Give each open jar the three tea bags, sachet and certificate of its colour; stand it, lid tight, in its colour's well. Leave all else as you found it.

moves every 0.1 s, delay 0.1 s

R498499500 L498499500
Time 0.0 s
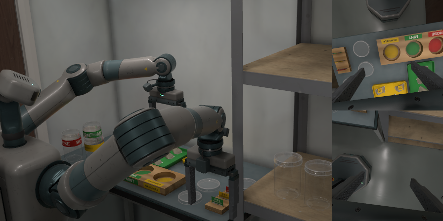C518 R521670546500600500576500435128e481584473 L491661670500600500424500565128e409606687

R498497500 L498497500
R498493500e502495501 L498493500e502495499
R499486500e502488501 L498487500e502489499
R499479500e503481501 L498479500e502481499
R498473500e502475501 L498473500e502476498
R498467500e501472501 L499467500e502472497
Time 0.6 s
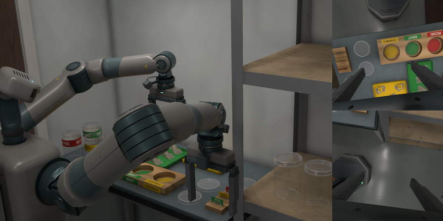C518 R521665546500600500576500435128e481579473 L491655670500600500424500565128e408601687

R498466500e501471501 L499466500e503471497
R499467499e501471501 L499467499e502472498
R499468499e502471501 L498468500e502472498
R499469500e502471501 L498469500e502472498
R498471500e503472501 L498471500e502473499
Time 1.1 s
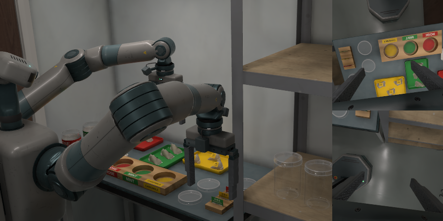C518 R521652546500600500576500435128e481567473 L491642670500600500424500565128e409589686

R498471500e503472501 L498471500e502473499
R498471500e503472501 L498471500e502473499
R499470500e502472501 L499471500e502472499
R499469500e502471502 L498470500e502472498
R498470500e502472502 L498470500e502473498
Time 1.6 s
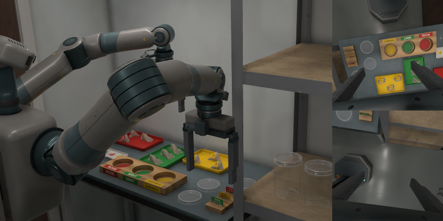C518 R521641546500600500576500435128e481555473 L491632670500600500424500565128e409577686

R498472500e502473501 L498472500e502474498
R498473500e503474501 L498472500e502475499
R499472500e503474501 L498473500e502474499
R499472500e503473501 L498472499e502474499
R498473500e503473501 L498474499e502475499
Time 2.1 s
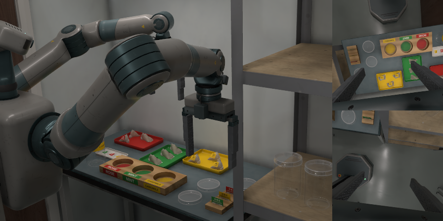C518 R521630546500600500576500435128e481544473 L491621670500600500424500565128e408566686

R498478500e504475501 L498478500e502477500
R498485499e504482501 L498485500e502484500
hold
hold
hold
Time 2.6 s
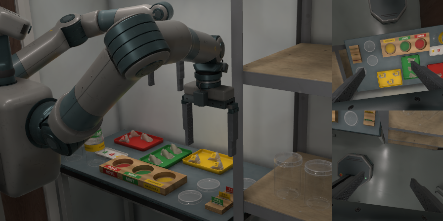C518 R521624546500600500576500435128e481538473 L491615670500600500424500565128e408560687

hold
R492504506500500500460 L500504493495503497480
R484511513500500500460 L501512485490506494478
R474521523500500499460 L503523474482510490500
R467529531500500499460 L505529465476513487500
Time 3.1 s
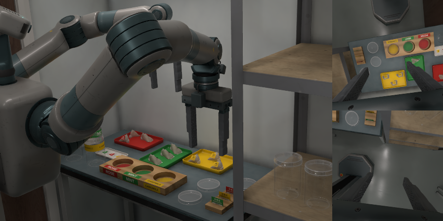C518 R516628550500600500576500434062e483537475 L492619664506599488430513570106e407564691

R463533535500500499464 L505532456470513485500
R463533534 L504531450465513483500
R469527527 L502528446462510482500
R476519520 L500523446461508481500
R485511512 L498517447460504481500
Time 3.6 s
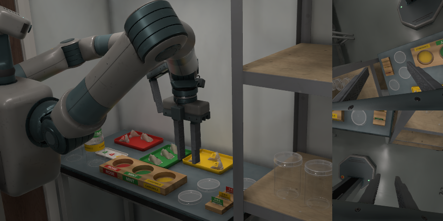C518 R505639561501600499576499434040e491533486 L495631647521582447447555564106e399591705

L497512449459501482500e475594516
L496507453459498483500e472598508
L496503459459494484500e471601499
R498499500 L495501464459491486500e468605490
L495499470459488487500e466604481
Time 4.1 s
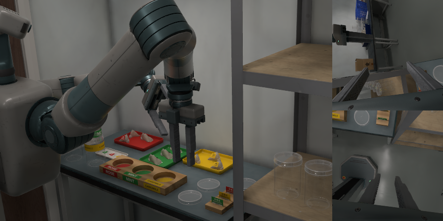C518 R503641563500600500575500434040e492533488 L494634627540530414465593516106e388629709

L495497475459486489500
L495496481460483491500
L496497486461480494500
L496499491461478496500
L496502496462477498500
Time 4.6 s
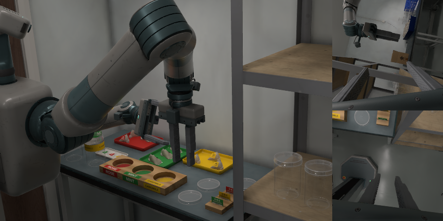C518 R503641563500600500576500434040e492533488 L493634620562479425480589458106e374668695

L496504501463475501500
L495508506464474504500
L494511509465473506500
L493517511467473509500
L492521513468472511500
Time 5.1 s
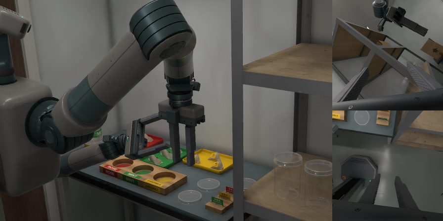C518 R503641563500600500576500434040e492533488 L492638622585457468498557418106e359695667

L490525514469472514500e475533434
L488530514469473516500e480528432
L486535513471473519500
L484539511472474521500
L481543509472475524500
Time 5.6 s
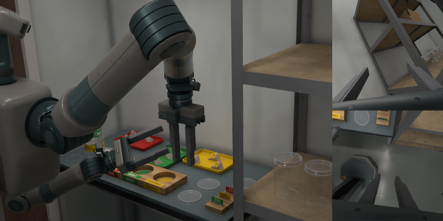C518 R503641563500600500576500434040e493533488 L487651627596476517523523405106e351706641

L479545506473477526500
L477545503474479526500
L476544500476482526500
L478538499480485523500
L481530498484489519500e512496459
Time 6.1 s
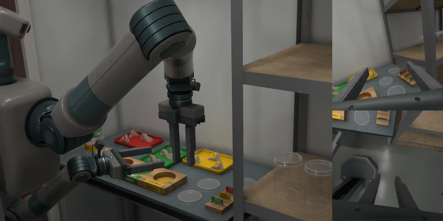C518 R503641563500600500576500434040e493533489 L479669628589518543543503410106e352708615

L487519498490493512500e510497476
Le506498489
hold
hold
hold
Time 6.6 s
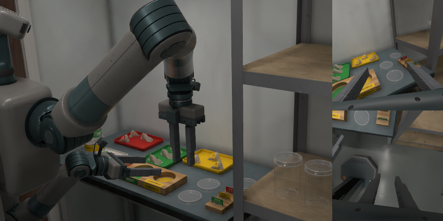C518 R503641563501600500576500434040e493533489 L477672628585527545547500412106e355707609

hold
hold
R498498500 L498498500
R497498500
hold
L498498500
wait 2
Le503500507
Le506500518
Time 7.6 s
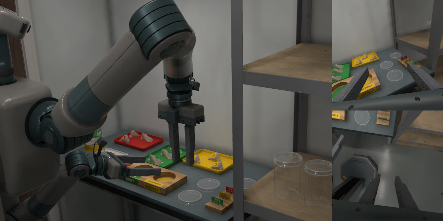C518 R502640563500600500576500434040e492533489 L476672628585527545547500412106e355707609

Le509500529
Le510500531
hold
hold
hold
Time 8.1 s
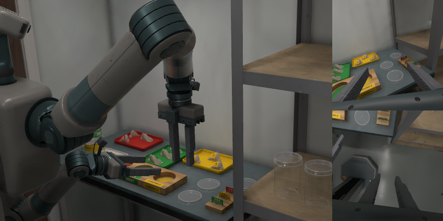C518 R503641563500600500576500434040e492533489 L476672628585527545547500412106e357707618

hold
hold
hold
B500501502
B502504509
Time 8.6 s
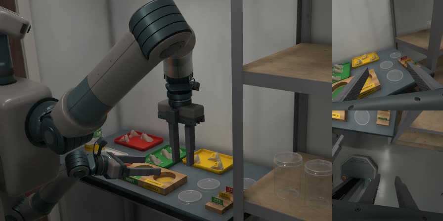C518 R502641563500600500576500435040e492533489 L476672628585527546547500412106e357707619

R498498500 B504509521
B507516535
B509521548
B511526558
R498499501 B512529565
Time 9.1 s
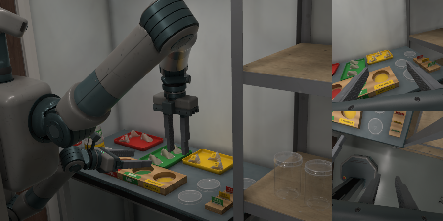C518 R495640596500600500586500449040e498533517 L458672656576527559562500421106e345707625

B513532571
B513533574
B513533574
L498499499 B512532571
B511529566
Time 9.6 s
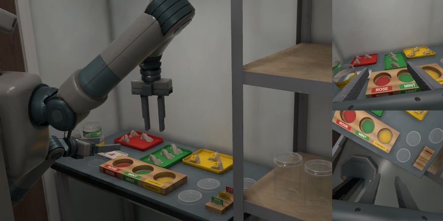C518 R475640641500600500596499471040e496533569 L425672689559527576579500439106e320707632

B510526558
B509521549
B507516537
B505510524
B502504510
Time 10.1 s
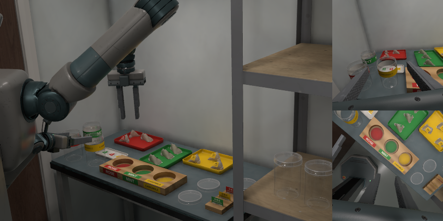C518 R455640668501600500599499488040e489533599 L397672707545527585588500453106e304707632

hold
hold
hold
hold
hold
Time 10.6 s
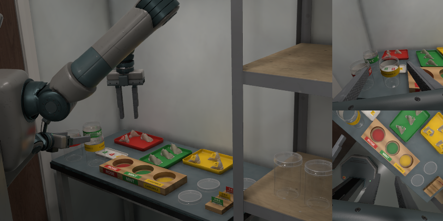C518 R456640667500600500599500488040e489533600 L398672707545527585588500453106e304707632

hold
hold
hold
L499499499
R501498501
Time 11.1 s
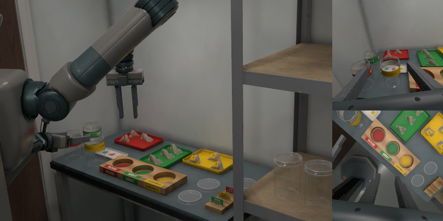C518 R456640667500600500599500488040e489533600 L398672706545527585588500453106e304707632

R505498504501500500500
R512497507503501500500e510513492
R520497510504501500500e515520487
R528497512505502499500e519528484
R535498514505502499500e521533484
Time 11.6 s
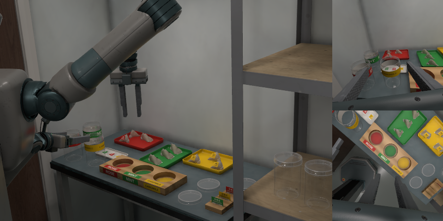C518 R463640671500600504599500487040e493538596 L397672707545527585588500453106e304707632

R540499516506503499500e523540483
R545502518506503499500e525546484
R549505518506503499500e526552486
R551509517505503499500e526557490
R552513517504503499500e526562494
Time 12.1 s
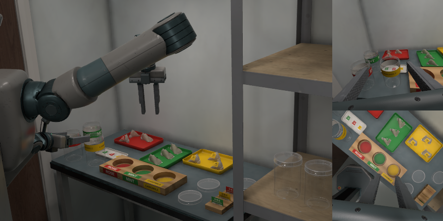C518 R482641678500599512598502483040e503557590 L397672707545527585588500453106e304707632

R551518517e525566500
R549523518501502500500e523570507
R545527519e520570512
R540531520499501500500e516567520
R533532521497500499500e513564526
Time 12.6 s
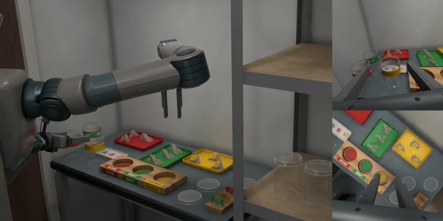C518 R499650685499599514598503481040e511584592 L398672707545527585588500453106e304707632

R527533522496499499500e510560532
R521532523495498499500e506557534
R516530523495497500500e504550536
R511527522495497499500e501543537
R507523521495497499500e499535536
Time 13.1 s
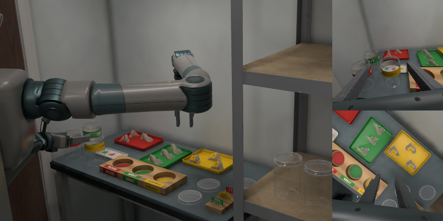C518 R509664696499600506599502484040e514605606 L397672707545527585588500453106e304707632

R503519520495497499500e497531535
R501515518495497499500e497523531
R499511515496497499500
R499507511
R499503507498498499500
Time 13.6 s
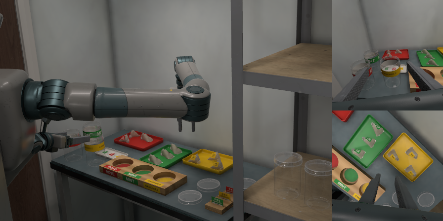C518 R509670702499600501599501487040e513614617 L397672707545527585588500453106e304708632

R499501503499499499500
hold
hold
hold
R500504501500495500500 L503507507
R502510503500489500500 L507515514
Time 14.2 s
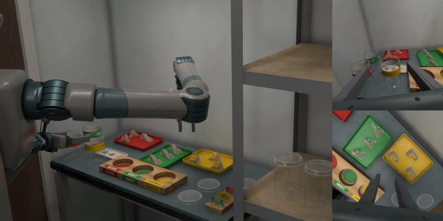C518 R509671703500600500599500488040e512616619 L397672707545527585588500453106e304708632

R506519507500480500500 L512522522
R508526510501472500500 L515526526
R510532512501467500500 L517528528
R512535513501464500500 L517529529
R512536514500462499500 L517529528
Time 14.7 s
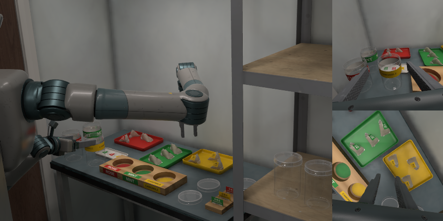C518 R512680707499600500598501521040e511620622 L403681716545527585589500454106e303707638

R512536514500461499500 L517530528
R511534513500463499500 L517529528
R510530512501467500500 L517529528
R508523509501474500500 L515525524
R505516507501481499500 L512520520
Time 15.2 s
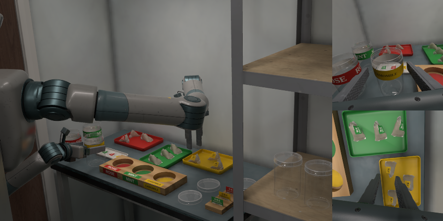C518 R518695713499600500574501568040e509626628 L411695729545527585589500454106e306705644

R502509503501489499500 L507513512
L503506506500500499460
L500502501500500500460
R499499499 L499499499501500500467
L499499499
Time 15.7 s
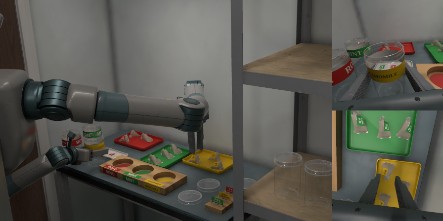C518 R518698714500600501567500574040e508627629 L413698732545527585589500454081e307705645

hold
hold
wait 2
R499505500499495500500
R499512500499490500500
R499521500499489500500
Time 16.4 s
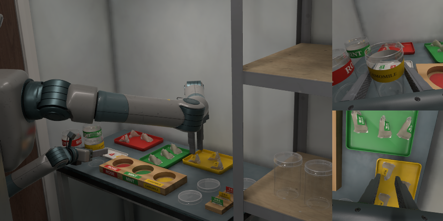C518 R518700714500600500562500578040e508628630 L413698732545527585589500454079e307705645

R499526499500491499500
R500526499
R499521499 L499499499500500500500
R499513500
R499507499500500500497
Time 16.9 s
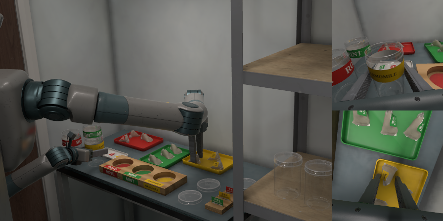C518 R518709714500600500557500582040e507632630 L413698732545527585589500454079e307705645

R499503499500500500496
R499501499500500500497
hold
R499499499500500500497
hold
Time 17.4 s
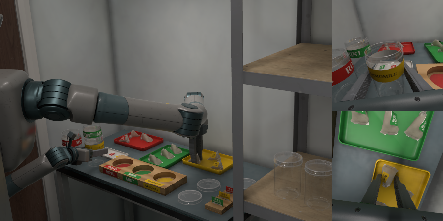C518 R518710714500600500557500582033e507632630 L413698732545527585589500454079e307705645

hold
R498486500500500500497
R494472500
R480458502
R463451503
R444454506500500500497
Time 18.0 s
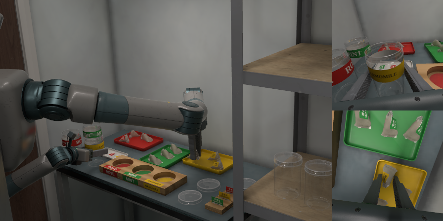C518 R515702715500600500557500582030e508629630 L413698732545527585589500454079e307705645

R430460507500500500496e498496512
R422467508500500500508e495501519
R418470508500500501508
R416471509
R416471509
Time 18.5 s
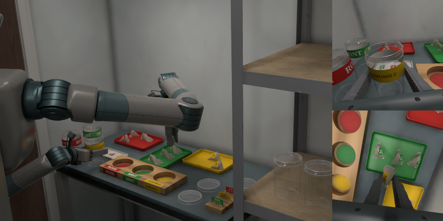C518 R488687718501600500557499582027e506629636 L413698732545527585589500454079e307705645

R415471509e484503544
R415472509499500500508e484491548
R416472509e483479552
R416472509e481475553
R416474509e477473555
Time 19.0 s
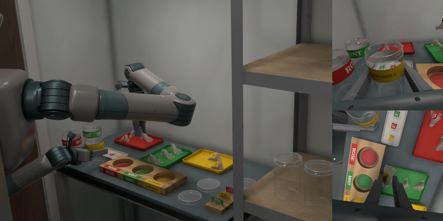C518 R451675722501600500558500582026e499626655 L413698732545527585589500454079e307705645

R415478508500500501508e472475556
R416484508e468475556
R421492507e464482553
R435506506e469493541
R452521504500500501508e474508528
